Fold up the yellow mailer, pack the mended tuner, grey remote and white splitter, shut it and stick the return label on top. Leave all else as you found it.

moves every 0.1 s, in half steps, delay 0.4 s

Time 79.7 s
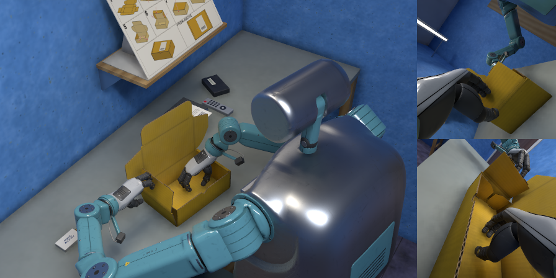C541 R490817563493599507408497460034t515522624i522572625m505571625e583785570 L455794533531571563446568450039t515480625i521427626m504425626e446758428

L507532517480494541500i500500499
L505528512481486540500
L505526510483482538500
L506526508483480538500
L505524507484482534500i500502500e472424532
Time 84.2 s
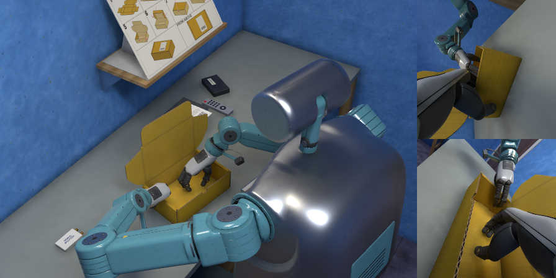C541 R490817563493599507408496460034t516523624i522572625m505571625e583785570 L459812543479581555422520440016t516469623i521436625m504439626e442748439

Lt501479492i498519493m501512495
Rt498498501 Lt501478492
Lt501477491i499520492m501513494
L499500502499498502500
Rt499497500 L500500503495496506500t501475490i500521492
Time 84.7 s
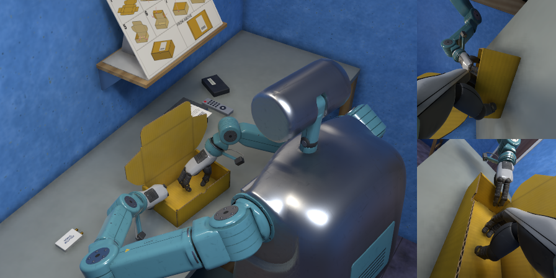C541 R490817563493599507409496460033t515524624i522572625m505571625e583785570 L458812542484579559421525444016t516468623i522436625m503439626e444755435

L502500504492492509500
L502502504489490509500t501473488i498522491m501514493e485452527
Rt499497500 L502502504489492509500
Rt499496501 L503504503489492509500t502470487i498522491
R500514503500500500500 L503504505488490511500e496482523
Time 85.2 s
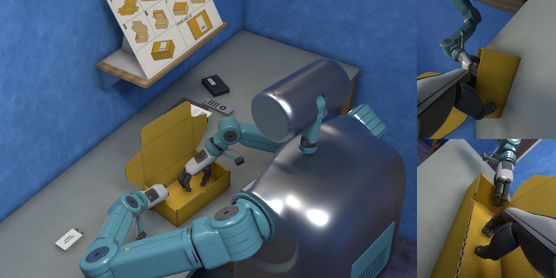C541 R490817563493599507409496460033t515524625i522572625m505571625e583785570 L458812542482580558421523443015t516468623i522436625m503439626e443753436

L503506508481484518500t503468485i500522491m502513494
L501506508479480521500t503466484i501522491
L496504505493492508500t503464483
L494504498508508491500t503462482
R503516503 L495504493512514486500e491466498
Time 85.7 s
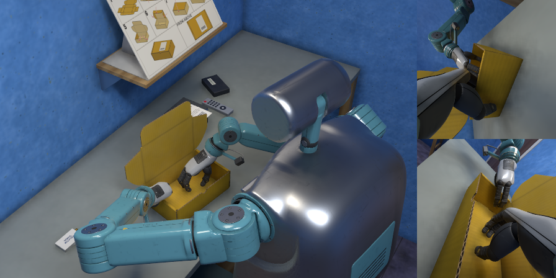C541 R490817563493599507408496460033t515523624i522572625m505571625e583785570 L459812542470582548425511435015t515469624i519438625m503441625e440742443

L493504496512510489500e491452511
L494504500512508489500e491434532
L493504496509510489500e495422546
Rt499496500 L492502493509512489500
L494502495508512491500t501467483m500512494
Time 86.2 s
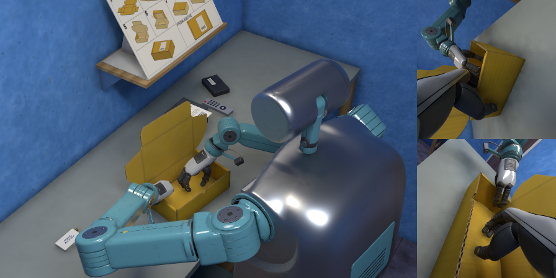C541 R489817563493599507408496460034t515523625i522572625m505571625e583785570 L459812543468583546426508433014t517470624i523440624m505442624e440743443

L497500497508510491500t501467484i497521491m500514494
L498498499507508492500i497520491m500515494
R503514503t499496501
hold
Lt503468484
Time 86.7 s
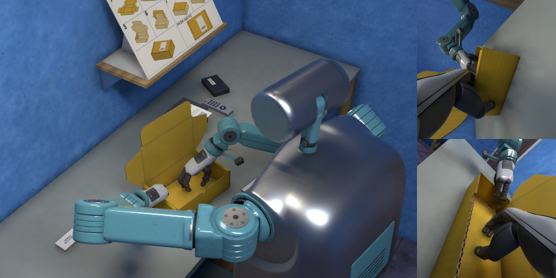C541 R489817563493599507408496460034t515522624i522572625m505571625e583785570 L457812542479580556422521441004t517462622i523444623m505444623e439729450

hold
L499498502500498500500t502472486i499517492m502512494
L502504504494490510500t500478491i499513495m502510495
L506508505487484518500t499483494i500510496m501509496
L510514504484484521500t500487495i502507497m500508496e504596440
L504522501489484522500t500488496i501505498m500507497e515610449
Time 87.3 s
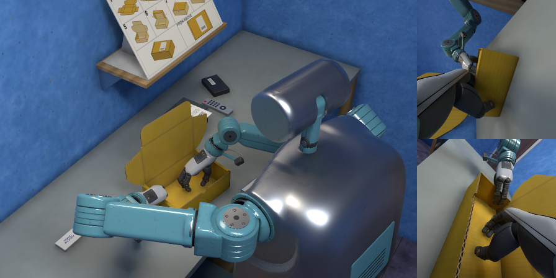C541 R489817563493599507408496460034t515523624i522572625m505571625e583785570 L458812542484579559421525445003t516463622i521444624m503445625e440728452

Rt500496501 L500526500492484522500t501489496i501503499m501505497e522596466
L499530502495488517500t503491498i501502500m501505498e522570484
L499530502496492510500t504492498e517546496
L500528503
L500522503m500505498
